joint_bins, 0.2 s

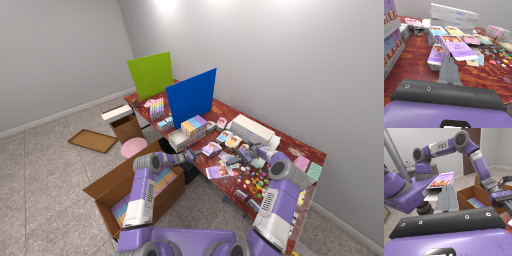R joints 29 55 7 71 37 113 45, 429 -191 260, -43 90 1, 90 43 1, 0. L joints 5 76 2 77 101 51 18, 626 -55 83, 49 -85 -19, -87 -50 -1, 0. Torso joints 201. Camera 52 2 894, 72 2 -70, 3 -100 0

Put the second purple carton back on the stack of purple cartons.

128 128 128 129 128 128 128 0 128 137 128 118 127 127 129 0 128
